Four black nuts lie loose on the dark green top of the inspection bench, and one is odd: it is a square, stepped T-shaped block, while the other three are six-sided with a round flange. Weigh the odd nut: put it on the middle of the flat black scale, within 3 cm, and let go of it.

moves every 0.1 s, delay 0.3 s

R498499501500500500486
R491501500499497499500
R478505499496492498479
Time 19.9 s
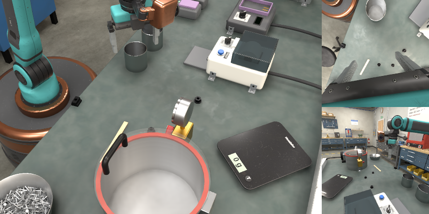C548 R480651447500600500594500534110

R464509497493487497500
R453511497491483496487
R448514496491481495500
R446515496491480494486
R446515496491480493500
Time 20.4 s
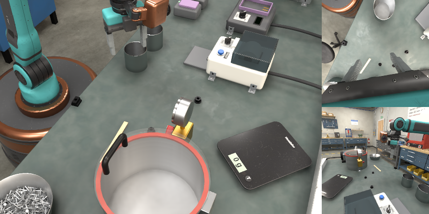C548 R472654446502600496590500543073

R447515497491480493500
R447514497491480493500
R447515497491479492500
R447515498492479492500
R447516498493480491500
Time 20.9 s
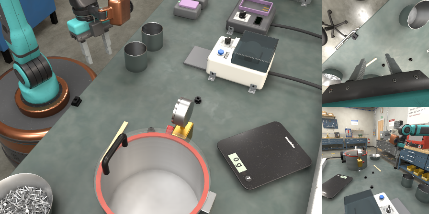C548 R451660444514598485575499567056

R450520498494480491500
R453525497494480491500
R463533495494480491500
R475541494495481491500
R489543494496486493500
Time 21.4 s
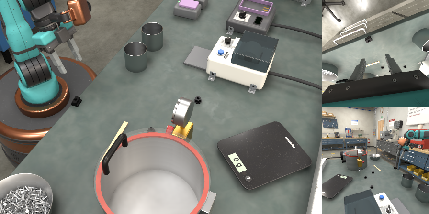C548 R430668443532593482551499586056

R500538495498492496500
R504526497
R504513499
R502505500
hold
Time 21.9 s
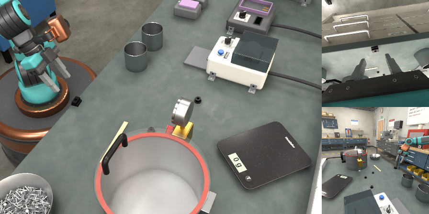C548 R422684440545588485532500595056

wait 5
R499498501
hold
hold
hold
R501500501
R506509499
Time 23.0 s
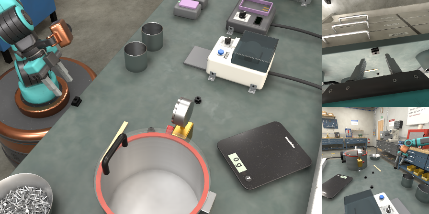C548 R423687440545588485532500595056

R512520497
R516528495
R516530495
R513524497
R508516499
R504508499
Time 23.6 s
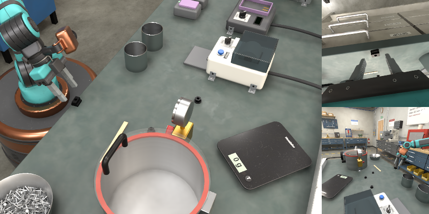C548 R427693439544588485532500595056

hold
hold
R500499501
hold
hold
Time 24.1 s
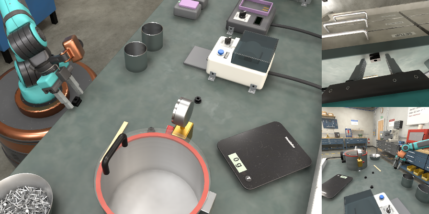C548 R430699438545588485532500595056

R499499501500500500460
R499499501500500500460
R499499501500500500460
R500499501500500500468
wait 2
R497491502
R491478504
R497466503
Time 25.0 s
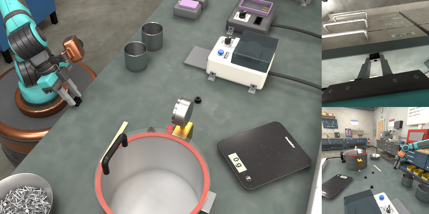C548 R430699438545588485532500595027

R513460501500502500500
R536466495500503500500
R555478491500504500500
R566489488
R570494488500503499500
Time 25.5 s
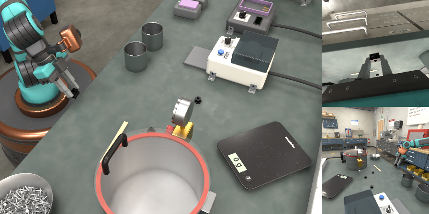C548 R431689438544588485533500594027

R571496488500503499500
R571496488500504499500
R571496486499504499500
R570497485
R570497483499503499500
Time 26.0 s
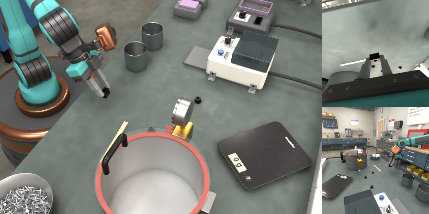C548 R458685433543589483538500593027

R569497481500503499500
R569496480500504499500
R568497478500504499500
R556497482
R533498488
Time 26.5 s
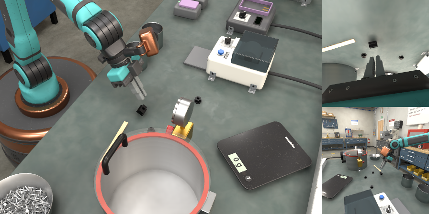C548 R487684426542589481542500591000

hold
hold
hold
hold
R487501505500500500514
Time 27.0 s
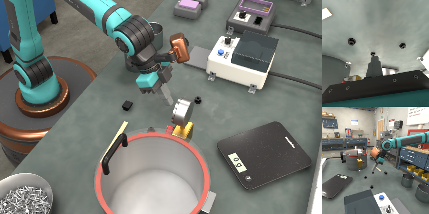C548 R504683421541589479545500589000

R473502510500500500528
R457504517
R447506521500499500515
R441508523
R439509523500499500514
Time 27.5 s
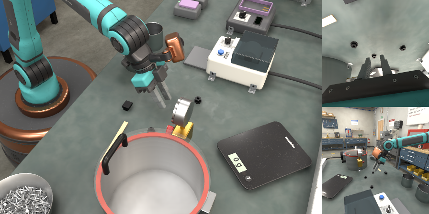C548 R500684422542588479545500589028

R440513523
R445517521
R463524513
R484529505
R499527499
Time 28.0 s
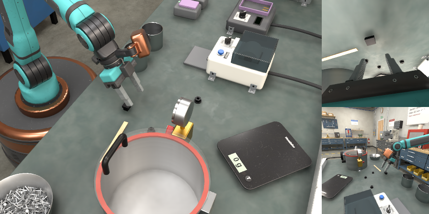C548 R476688431543588480544500590056

R505520498
R503509499
R501503500
hold
hold
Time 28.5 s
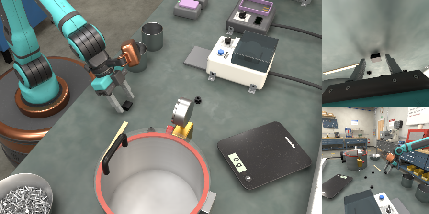C548 R471699433542588480544500590056

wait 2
R499498501500500500460
R499498501500500500460
R499499501500500500460
R499499500499500500467
hold
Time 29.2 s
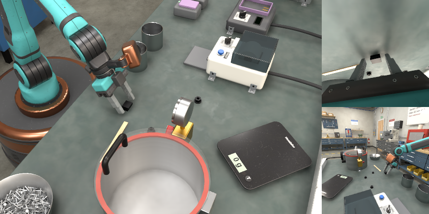C548 R471699433542588480544500590044

hold
R499497501
R494486503
R492473505
R503461503
R521459497
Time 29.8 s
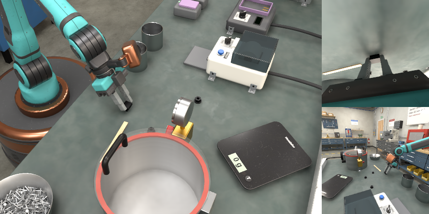C548 R471699433542588479544500590027

R542470489
R556483483
R564492481
R566495479
R566495479
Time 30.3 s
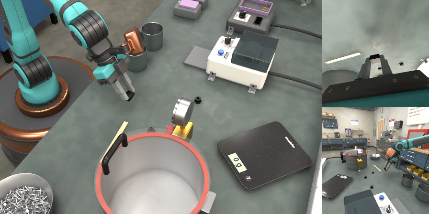C548 R475686432542588479544501590027

R565496478
R564496476
R563496474
R563495472
R562495471
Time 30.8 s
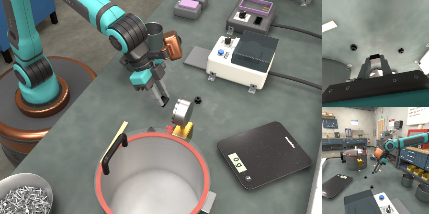C548 R503684423541589479544500590027

R561495469
R560496468
R560496466
R559496465
R559495464
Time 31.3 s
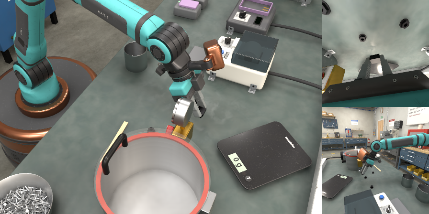C548 R529683412541589479544500590027

R558496464500500499500
R557498464
R553503466
R540511473
R526517483
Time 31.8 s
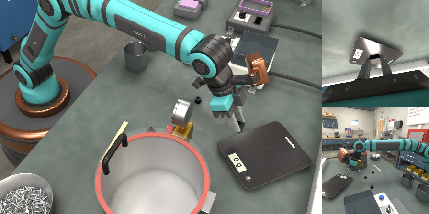C548 R555682397541589479544500590027

R511514492
R503506498
hold
hold
hold
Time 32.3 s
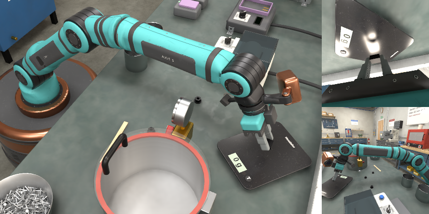C548 R571687387542589480544500590027

hold
hold
R498498500
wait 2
R498508501
R498518501
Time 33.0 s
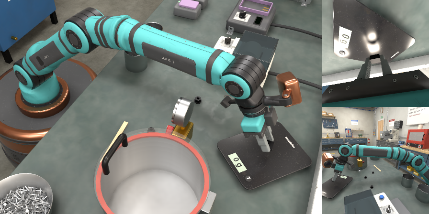C548 R571688387542588479544500590027

R498521501
R499515501
R498507501
hold
hold
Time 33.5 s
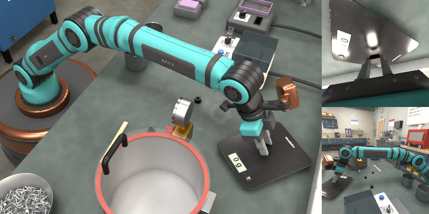C548 R571693386542589480544500590027

hold
R499500500500500500529
hold
hold
hold
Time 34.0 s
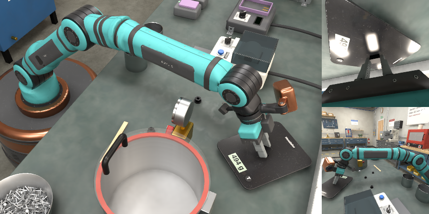C548 R571695387542588479544500590027

R498495502
R494487504
R488476506
R480460509
R475449512
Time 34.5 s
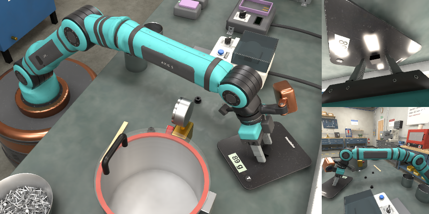C548 R571695386542588479544500590056

R475448512
R477453512
R485469507
R492483504
hold
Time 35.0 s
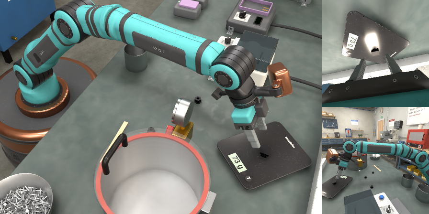C548 R564680390542588479544500590056

hold
R498498501
hold
hold
hold
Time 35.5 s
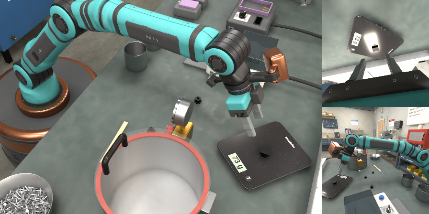C548 R560673392542588479544500590056

hold
hold
hold
hold
hold
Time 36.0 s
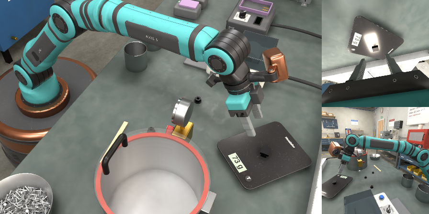C548 R560673392542588479544500590056

hold
hold
hold
hold
hold
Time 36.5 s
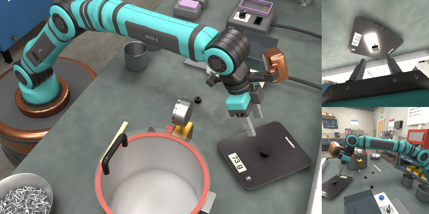C548 R560673392542588479544500590056

done
